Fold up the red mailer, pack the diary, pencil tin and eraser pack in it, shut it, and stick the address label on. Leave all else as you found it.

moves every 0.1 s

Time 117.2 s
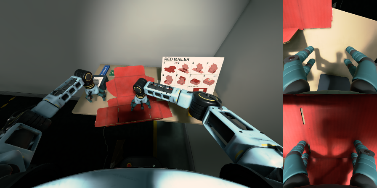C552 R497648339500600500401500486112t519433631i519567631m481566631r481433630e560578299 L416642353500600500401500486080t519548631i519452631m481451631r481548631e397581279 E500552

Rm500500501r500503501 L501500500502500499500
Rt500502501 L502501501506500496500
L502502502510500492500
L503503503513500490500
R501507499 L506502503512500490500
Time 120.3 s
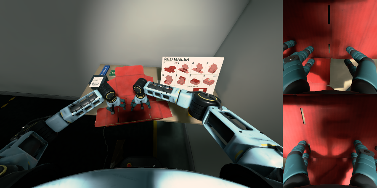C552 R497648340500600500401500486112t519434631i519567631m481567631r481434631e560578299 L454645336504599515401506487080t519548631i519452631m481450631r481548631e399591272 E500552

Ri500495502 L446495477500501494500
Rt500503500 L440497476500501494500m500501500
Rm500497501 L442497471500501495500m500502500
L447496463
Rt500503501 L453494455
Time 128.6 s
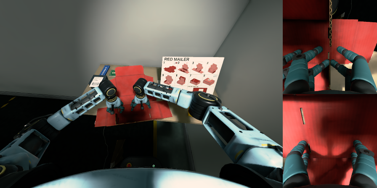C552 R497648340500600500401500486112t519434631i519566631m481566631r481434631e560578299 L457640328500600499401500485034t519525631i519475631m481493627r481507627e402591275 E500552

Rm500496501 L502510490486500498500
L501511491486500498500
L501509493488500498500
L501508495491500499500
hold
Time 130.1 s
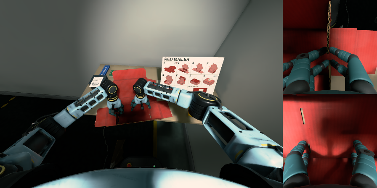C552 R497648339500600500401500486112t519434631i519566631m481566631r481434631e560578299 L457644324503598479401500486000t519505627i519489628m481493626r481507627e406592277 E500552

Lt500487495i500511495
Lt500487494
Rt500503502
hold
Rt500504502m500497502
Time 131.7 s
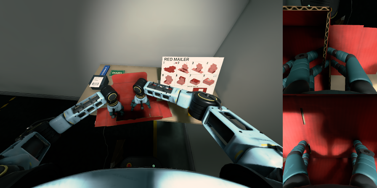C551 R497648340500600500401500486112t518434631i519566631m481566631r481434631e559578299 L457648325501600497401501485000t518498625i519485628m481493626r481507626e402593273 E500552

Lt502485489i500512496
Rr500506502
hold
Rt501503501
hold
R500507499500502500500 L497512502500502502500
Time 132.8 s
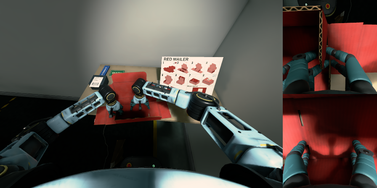C551 R495648341499600500400499495112t519434631i519564632m481564632r481434631e557579300 L454648328501600499400501495000t520496624i519483627m481493626r481507626e400592274 E500552

R488508500499511499500i500498501 L482511519501510502500
R488508500499511499500i500499501m500499501 L483511519501510502500
R488508500499511499500m500500501 L483510519501509502500
R488508500500511499500t500504502i500501500m500501500 L483510519501509502500
R488508499500510499500 L483510518501509502500
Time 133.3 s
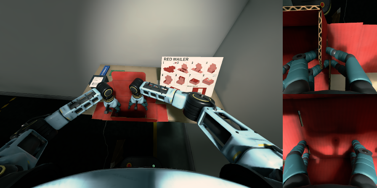C551 R491648340499600500400499509112t519434631i519563633m481564632r481434631e553579300 L449648334501600499400501508000t520496624i519482627m481493626r481508626e400590276 E500552

R489508499500509499500i500502500m500501499 L485510516501508502500
R491508499499507499500i500502499 L487510514502507502500
R492508500499506500500i500502499m500501499 L489510512502505502500
R494508500i500503498m500502499r500504501 L491510509
Rt500503501
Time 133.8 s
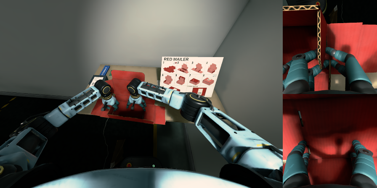C551 R489648340500600500402500518112t519434631i519564632m481565631r481435631e550579299 L445648338501600499402501518000t520495623i519482627m481493626r481508626e400588277 E500552

hold
Ri500504498m500502499 L496510503
Ri500504499
hold
Ri500504499r500503501
Rm500502500 L497506502
Rt501502501 L497502502
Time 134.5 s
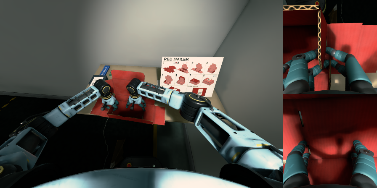C551 R488648340500600500402500519112t518435631i519565631m481566631r481435631e550579299 L445648338501600499402501518000t520495623i519482627m481493626r481508626e400588277 E500552

Rt501502501r500502502 L502501500501499501500
R498507499500500500500t500502500 L506502498501498501500t499500501
L507505498t497500501
Ri500504498m500502499r500503501 L506508498t497498500
L503510499t497492497i500511497
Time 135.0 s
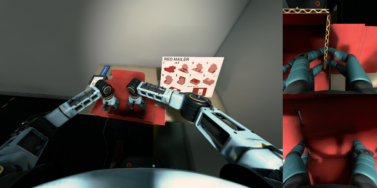C551 R489648340500600500402500519112t519434631i519565631m481565632r481434632e551579298 L447648337500600499401500516000t517500627i519487627m481493626r481508626e401589277 E500552

Ri500505498 L501512499t499487494i500504499m500508497r500493497
L501513499t501485491i500506498m500506497r500494497
hold
Ri500503499m500503499
Rr500504501
R499507500t500502502i500501500
hold
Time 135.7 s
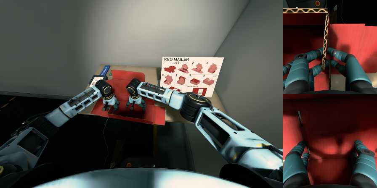C551 R489648340500600501402500519112t518434631i519568630m481566631r481434631e551579299 L447648338500600499401500517000t518498626i519486626m481493626r481508626e401589277 E500552

hold
Ri500501500m500503498
R504502495t500513500i500487500m500490499r500513500
R512492488499498500500i500486500m500489500
R527485482500497500500m500487500r500512500e542497503 L502512499
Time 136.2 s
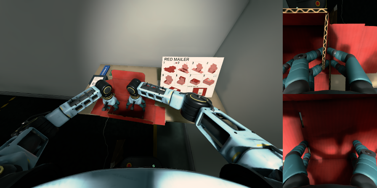C551 R489648339500600500402500519110t518438631i519564631m481562631r481439631e553579299 L447648337501600499401501517000t518498626i519486626m481493626r481508626e401589277 E500552

R545483480500497501500t500510500i500487500m500488500r500510500
R561486481t500510501i500483502m500483502r500517502
R570492483t500503500i500496500m500496500r500504500
R573496485t500507500i500488500m500488500r500511500
R574497486t500517499i500475497m500475497r500524497 Li500505499
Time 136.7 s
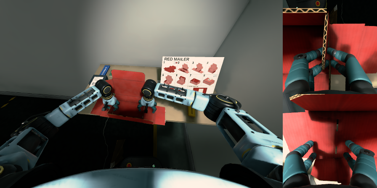C551 R511642331499600501401499516075t518453632i519545632m481544632r481456632e578578296 L447648337501600499401501517000t518498626i519485626m481493626r481508626e401589277 E500552

R574498486t500499499i500503499m500504499r500496499
R574498485e559486470
R564499496500500500500m500516500
R546499516503499502500
R528501535506499504500i500503500
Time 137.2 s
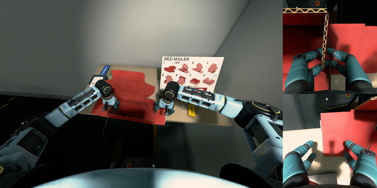C551 R537641329498600502401498516078t518453631i519547631m481547631r481453631e599574286 L446648337500600500401500517000t518498625i519485626m481493625r481508625e401589277 E500552

R516501546508499505500
R511502550509500506500
R510502552510500507500
R504502545509500506500
R492502532
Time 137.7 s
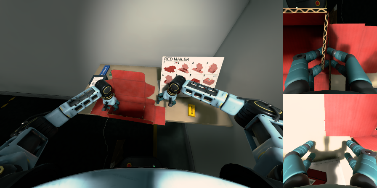C551 R541642346491599512402489515079t518452631i519548631m481548631r481452631e599574287 L447648337500600500401500517000t518497625i519485626m481493625r481508625e401589277 E500552

R480502517
R472502506
R472503492
R478504476e500502499
R481504464
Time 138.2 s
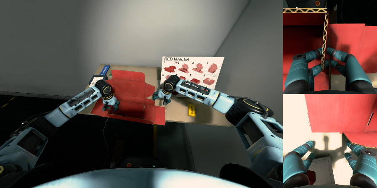C551 R533643349489598516402486514079t518452631i519548631m481548631r481452631e594575289 L447648337500600500401501517000t518497625i519484626m481493625r481508625e401589277 E500552

R480503458
R473502461
R464501470
R456500482499500498500
R452500493499500495500i500501500
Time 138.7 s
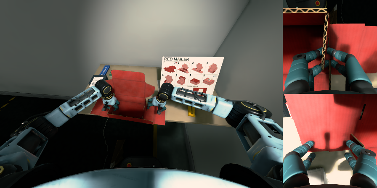C551 R522643336489598516402487514079t518452631i519548631m481548631r481452631e592578289 L446648337500600500401500517000t518497625i519484626m481493625r481508625e401589277 E500552

R450501502499501494500
R451504509499501494500
R459505511499501495500
R474503509m500504499
hold
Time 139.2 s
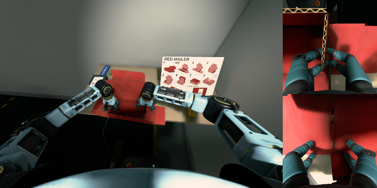C551 R505645337497599514401495515080t518452631i519548631m481547631r481452631e574580296 L447648337501600500401501517000t518497625i519484626m481493625r481508625e401589277 E500552

Rm500504500
R500501501
hold
hold
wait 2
Rm500499500
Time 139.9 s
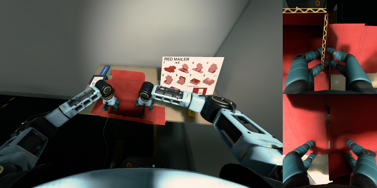C551 R504645338497599514401495515080t518452631i519548631m481550631r481452631e573580297 L447648337501600500401501517000t518497625i519484626m481493625r481508625e401589277 E500552

R511499497500500501500
R529496491501499503500
R547494486501499505500e555493482
R559495484501499506500m500499500
R561497479500499506500
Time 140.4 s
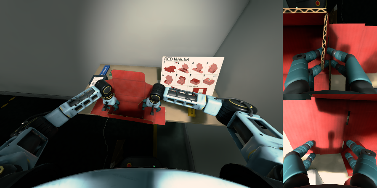C551 R517643334492598516402489514080t518452631i519548631m481549631r481452631e586578292 L447648337501600500401501517000t518497625i519484626m481493625r481508625e401589277 E500552

R557498470
R550497460500500503500
R544495453
R532496446497500499500
R516497440492500496500
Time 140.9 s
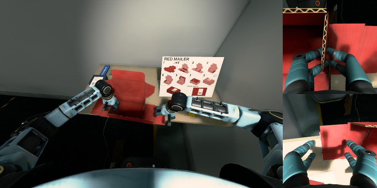C551 R535641317489598516402486514080t518452631i519548631m481549631r481452631e607574277 L446648337500600500401500517000t518497625i519484626m481493625r481508625e401589277 E500552

R501499435488500494500
R492499433486500493500e498504500
R485500443488500494500
R479501464
R474502486495500498500
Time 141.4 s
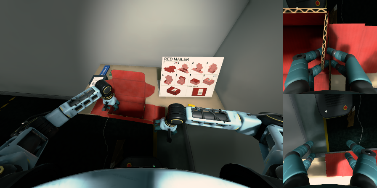C551 R531641295496600502401496516080t518452631i519548631m481549631r481452631e608576276 L447648337500600500401500517000t518497625i519484626m481493625r481508625e401589277 E500552

R471502502
R476503516
R486503530
R494504541
R495503547
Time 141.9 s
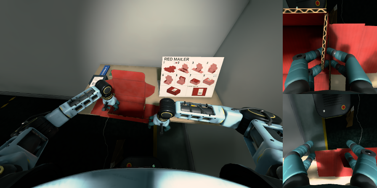C551 R524642304496600500401497516080t518452631i519548631m481548631r481452631e599579283 L447648337501600500401501517000t518497625i519484626m481493625r481508625e401589277 E500552

R487501546
R476501540
R465500531
R457501523
R453503514
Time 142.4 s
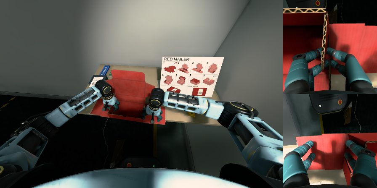C551 R513643317496600500401496516078t518452631i519547631m481548631r481452631e588580290 L447648337500600500401500516000t518497625i519484626m481493625r481508625e401589277 E500552

R451506507i500501500
R458507501
R473506499
hold
Ri500502499
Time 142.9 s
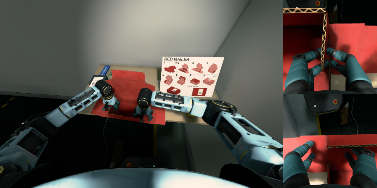C551 R501644318496600500401496516078t518452631i519547631m481548631r481452631e575583294 L447648337501600500401501517000t518497625i519484626m481493625r481508625e401589277 E500552

R499501499
hold
Ri500503500
Ri500504500
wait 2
R511498500i500504500e510495500
R532494500i500505500e529491495
R553492498e547487488
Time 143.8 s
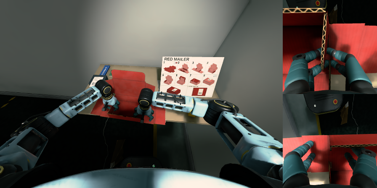C551 R503644318496600501401496516081t518452631i519550631m481548631r481452631e578582294 L447648337501600500401501517000t518497625i519484626m481493625r481508625e401589277 E500552

R566492495
R559495494i500500499
R539498495i500498500
Ri500497500
hold
